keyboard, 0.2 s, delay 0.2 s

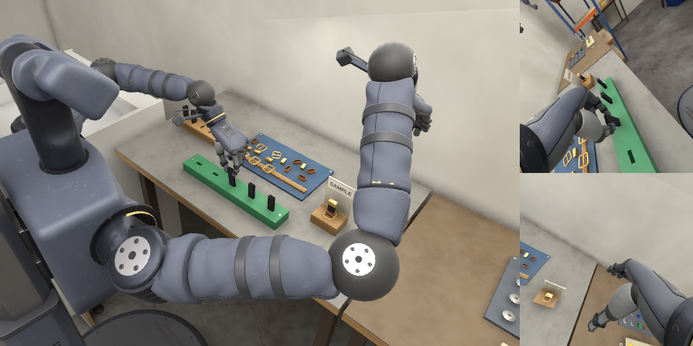R 282 469 657, 0 100 0, 73 0 68, 96, tips 15 -12 123, 21 106 124, 4 106 125, -13 107 122, -28 104 102. L -55 720 829, 6 100 -7, -77 9 64, 6, tips 15 -31 124, 16 -59 125, 7 -45 62, -11 -43 56, -22 -42 51. Base. Camera 802, 2 66 75, 100 -3 0

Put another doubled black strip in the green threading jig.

L> d1 f6 s1 i1 j1 x6
